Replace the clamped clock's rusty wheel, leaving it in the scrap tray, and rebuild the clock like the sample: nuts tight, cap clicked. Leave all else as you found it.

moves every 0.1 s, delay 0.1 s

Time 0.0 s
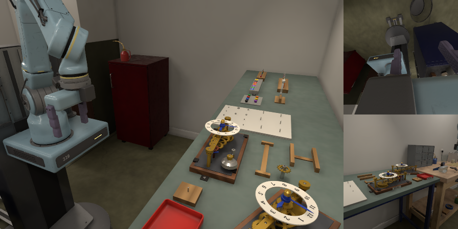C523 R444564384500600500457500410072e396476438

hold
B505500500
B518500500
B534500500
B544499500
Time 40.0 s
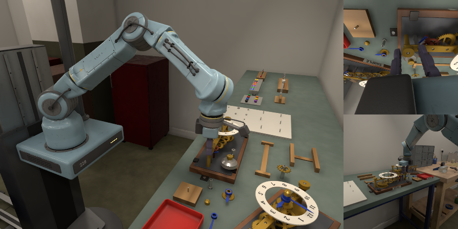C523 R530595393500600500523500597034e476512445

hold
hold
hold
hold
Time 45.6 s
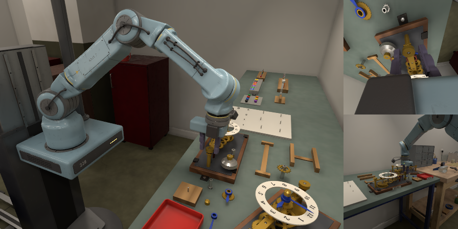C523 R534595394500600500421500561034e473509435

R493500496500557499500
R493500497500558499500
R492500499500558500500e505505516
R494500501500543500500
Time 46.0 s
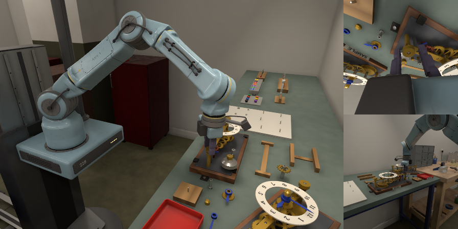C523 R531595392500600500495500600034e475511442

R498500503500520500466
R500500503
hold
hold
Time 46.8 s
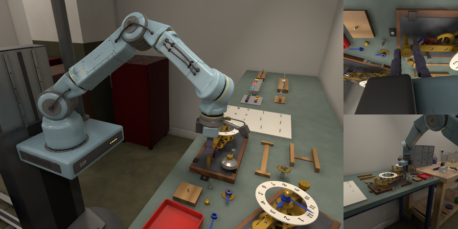C523 R530595393500600500523500597023e476512445

R504500500500461500500
R505500501500446500500
R505500502500443501500
R504500503500443501500
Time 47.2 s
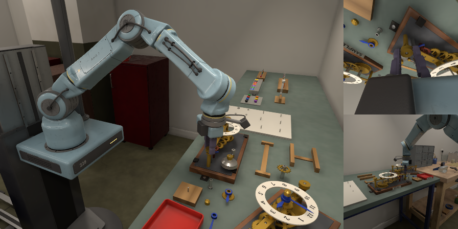C523 R532595394500600500465500594023e474510441

R504501505500442501500
R503501505500442501500
R502501506500442501500
R500501506500442501500
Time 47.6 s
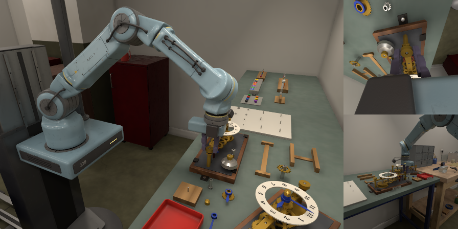C523 R534595395500600500406501533023e471508433

R499501507500443501500
R497501506500443501500
R496501506500443502500
R495501505500442502500
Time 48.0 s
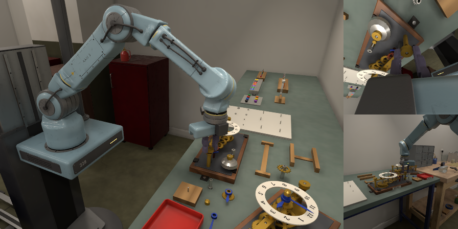C523 R534595398501600500414501450023e467505427

R494501504500442502500
R493501503500442501500
R493501502499442501500
R493501500499442501500
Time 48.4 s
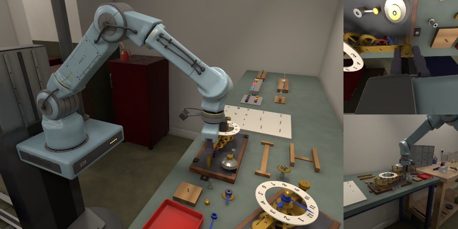C523 R532595399501600500482500402023e464504420

R493502499500442501500
R493502497500443501500
R494502496500444501500
R495502496500445501500
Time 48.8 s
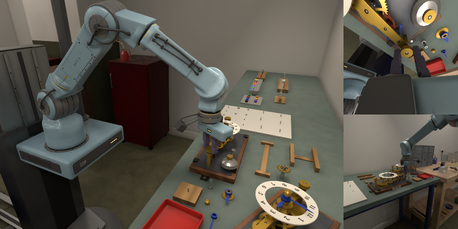C523 R529594399501600500564500423023e460503413

R496502495500446501500
R497502495500446501500
R498502494500446501500
R499502495500454501500
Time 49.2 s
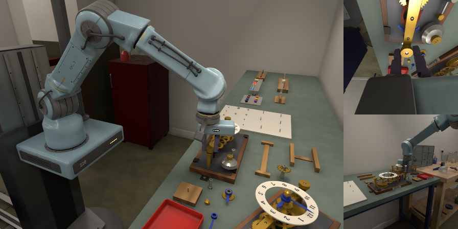C523 R528594397501600500600499494023e456505406

R500502497500474501500
hold
hold
R497502499500500501510
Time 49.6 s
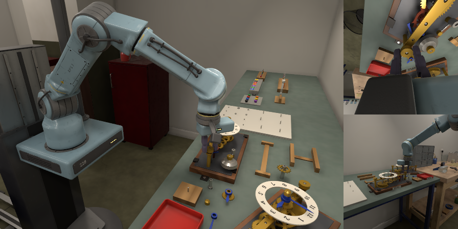C523 R528594396501600500596499527023e455506402

R495502499500504501500
R496502502500523501500
R499500506499542500500
R501499508499551500500
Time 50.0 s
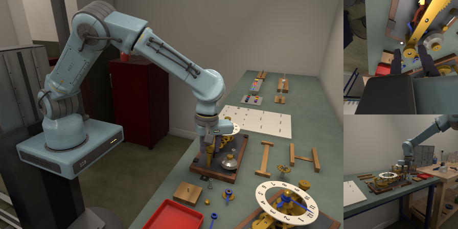C523 R527595396500600500600500505034e455506403

R501499507500555499500
R503500506500555499500
R505500506500556500500
R507500506500556500500
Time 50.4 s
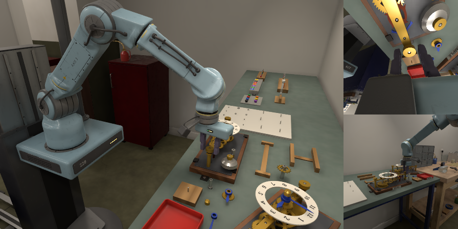C523 R528595399500600500572500431034e458503411

R507500504500556499500
R508500502500558499500
R508500500500558500500
R508500498500557500500
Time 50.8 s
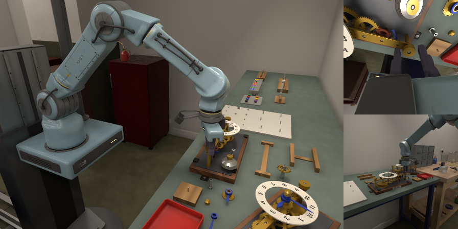C523 R531595400500600500495500400034e462503419

R507499497500558500500
R506500495500558500500
R506500494500558499500
R504500493500558499500
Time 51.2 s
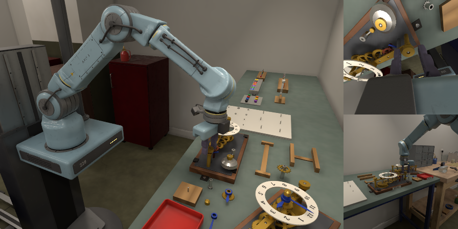C523 R534595399500600500421500439034e467505426

R502500492500558500500
R501500492500558500500
R499500492500558499500
R497500493500557499500
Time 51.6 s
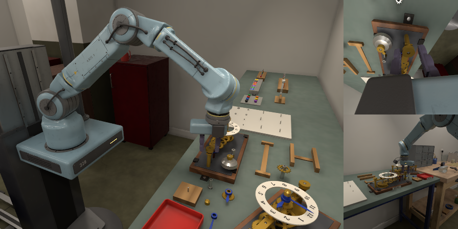C523 R535595396500600500402500522034e471508431

R495500493500558500500
R495500495500558500500
R493500496500557499500e504503513
R492500497500557499500
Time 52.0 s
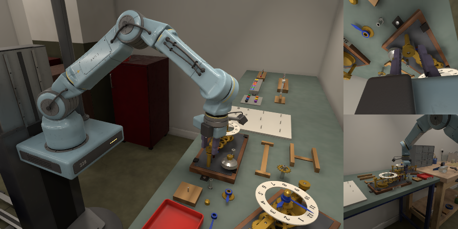C523 R533595393500600500454500589034e474510438

R492499498500557499500
R495500502500543500500
R498500504500519500466
R500500503
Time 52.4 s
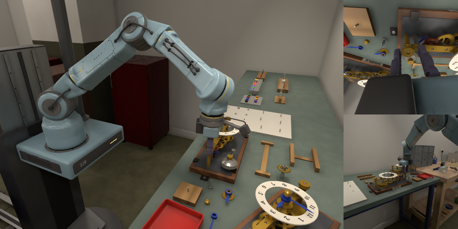C523 R530595393500600500522500597033e476512444

hold
hold
hold
hold
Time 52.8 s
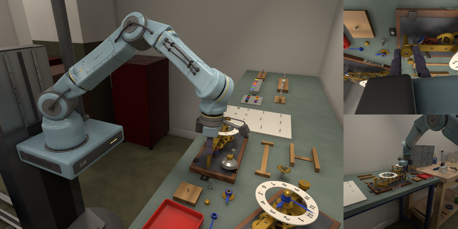C523 R530595393500600500523500597023e476512445

hold
R501500500500485500500
R504500500500461500500
R505500501500446501500
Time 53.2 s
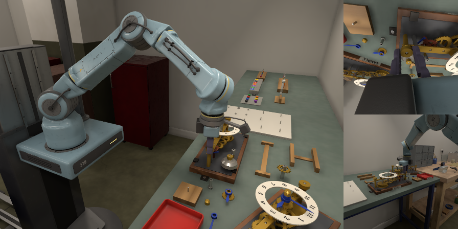C523 R531595393500600500507500600023e475511445

R505501502500442501500
R505501503500443501500
R504501504500442501500
R503501505500443501500
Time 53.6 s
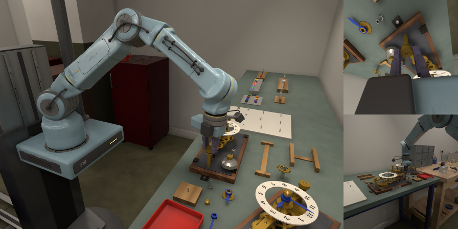C523 R533595394500600500429500570023e472509437

R502501506500442501500
R500501507500441501500
R499501507500442501500
R497501506500443501500
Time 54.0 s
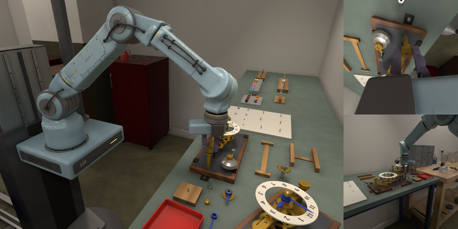C523 R534594396501600500400501491023e469506430

R496501506500442502500
R495502505500442502500
R494502504499443501500
R493502503499443501500
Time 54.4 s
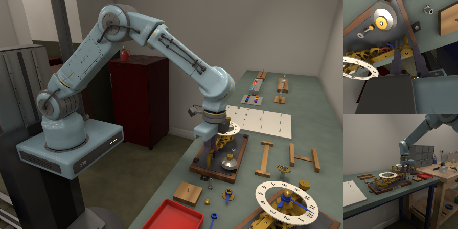C523 R533594399501600500443500418023e465505424

R493502502500442502500
R492502500500443502500
R493502499500443501500
R493502498500443501500
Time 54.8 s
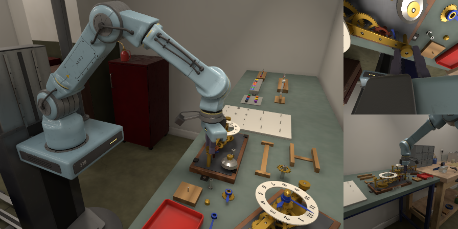C523 R531594399501600500526500404023e461504417

R494502497500445501500
R495502496500445501500
R496502495500445501500
R497502494500445501500
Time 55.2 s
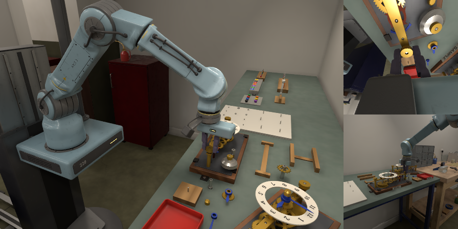C523 R529594398501600500589500454023e458504410

R498502494500446501500
R499502495500453501500
R499502497500474501500
R499502499500492501500
